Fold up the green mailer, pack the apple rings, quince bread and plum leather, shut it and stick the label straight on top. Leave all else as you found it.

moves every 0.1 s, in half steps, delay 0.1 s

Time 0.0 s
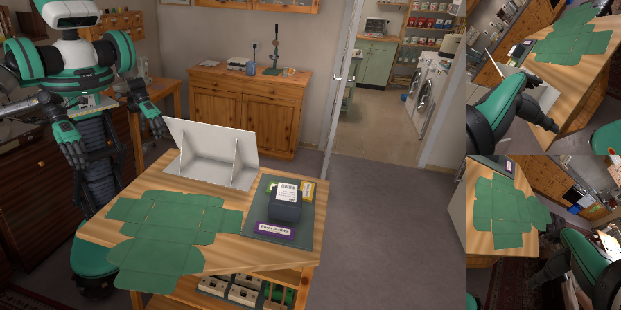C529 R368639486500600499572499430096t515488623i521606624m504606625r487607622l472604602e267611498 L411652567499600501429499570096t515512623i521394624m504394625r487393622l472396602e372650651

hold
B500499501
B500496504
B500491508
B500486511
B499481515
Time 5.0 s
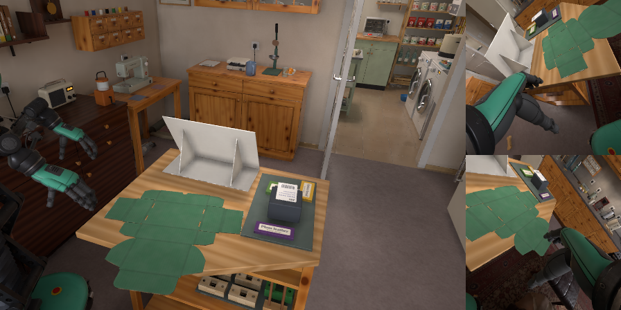C529 R390639423500600500599500511096t515488623i521606624m504606625r487607622l472604602e317613353 L354653508499600500401499489096t515512623i521394624m504394625r487393622l472396602e265652531

hold
hold
hold
R509502511500502500500 L503500500e514502508
R522502523500504500500 L507498501500502500500e522502515
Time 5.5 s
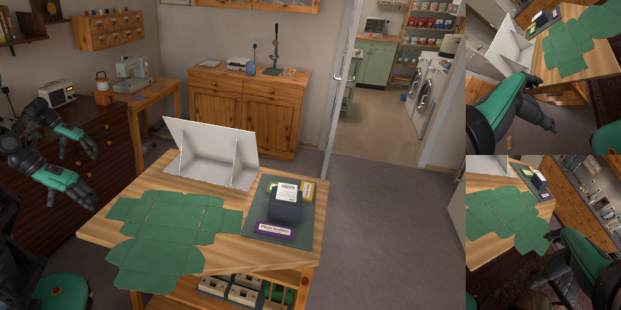C529 R390639424501600500599499511096t515488623i521606624m504606625r487607622l472604602e317613353 L354652508499600500401499489096t515512623i521394624m504394625r487393622l472396602e265652531

R541502544497506500500 L514492502500504500500e530502512
R557502562496510499500 L521486504500506497500e536500506
R567502574496512499500 L530478503500508497500e547496514
R570502577496514499500 L535472503500508497500e556496514
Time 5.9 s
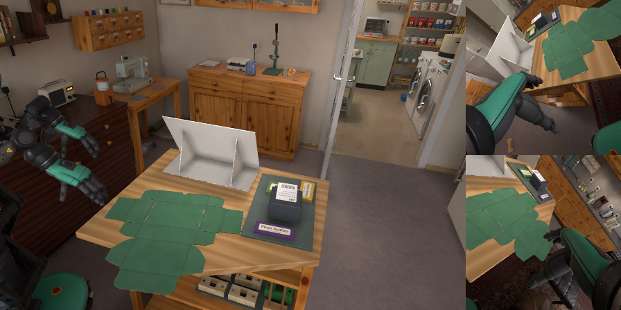C529 R398639431500600499600500507096t515488623i521606624m504606625r487607622l472604602e326618363 L357650508500600500400500491096t515512623i521394624m504394625r487393622l472396602e269652534

R572500578496514499500 L540468504498510496500e561494508
R573502577496514499500 L541468506500510494500
R573502577497512497500 L541466506500510494500
R572500576497512497500 L541466503500510494500
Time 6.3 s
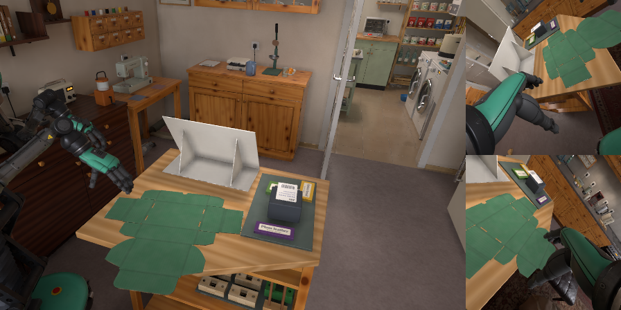C529 R414639449499600495600500496096t515488623i521606624m504606625r487607622l472604602e343618389 L366643509503600500400503499096t515512623i521394624m504394625r487393622l472396602e283650536

R570500577497514497500 L541468503498512496500
R572500576496514496500 L537470504498510496500
R570502574496514496500 L531474505500508497500
R564502569497512497500 L524480503501506496500
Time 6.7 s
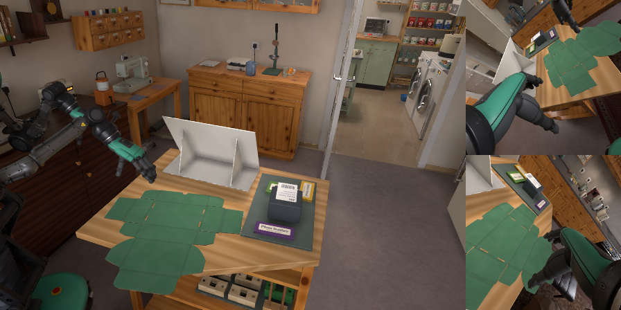C529 R427639462499600493599500488096t515488623i521606624m504606625r487607622l472604602e349613405 L374636510505600499400505506096t515512623i521394624m504394625r487393622l472396602e291649536

R548502554497508497500 L517488502500504497500
R532500533497506497500 L510494501
R515500514500504497500
R506502503
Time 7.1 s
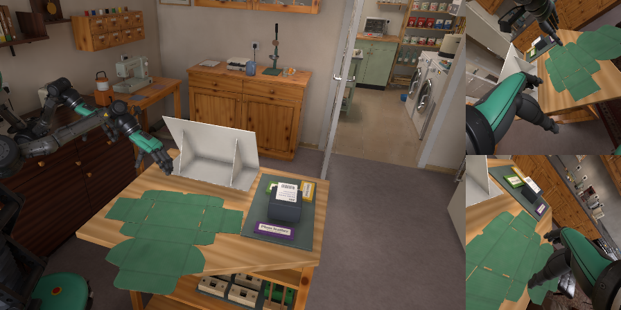C529 R438639474499600490598499482096t515488623i521606624m504606625r487607622l472604602e352603424 L378633511506600499401506509096t515512623i521394624m504394625r487393622l472396602e295647536

hold
hold
R500502500
hold
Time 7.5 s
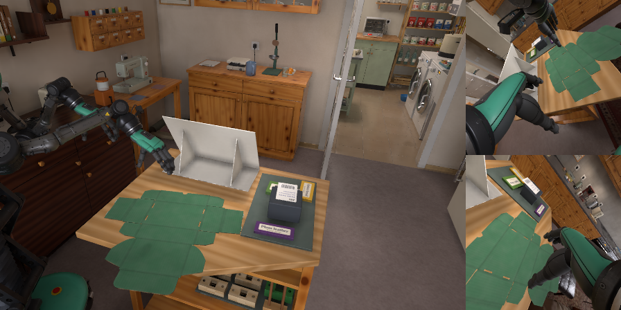C529 R438639474500600491598498481096t515488623i521606624m504606625r487607622l472604602e352603425 L378633510507600499401507509096t515512623i521394624m504394625r487393622l472396602e296647536

hold
R500504500 L500504500
hold
hold
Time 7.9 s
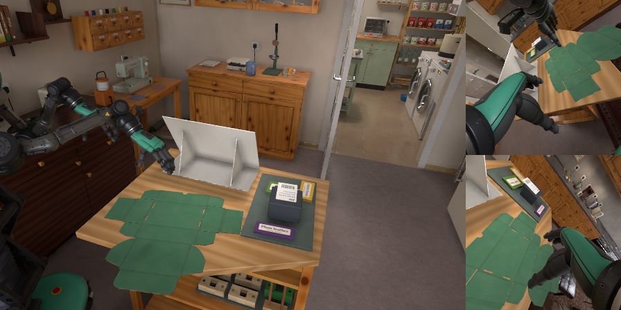C529 R438639474500600491598498481096t515488623i521606624m504606625r487607622l472604602e352603425 L378633511507600499401507509096t515512623i521394624m504394625r487393622l472396602e295647536

hold
R500504500 L500504500
R500514500e500512503 L500514500e506510503
R500528500e500532506 L500528500e507522507
R499544501e499552507 L500542500500502500500e509538508
R501550501e499558507 L500548500e507544507
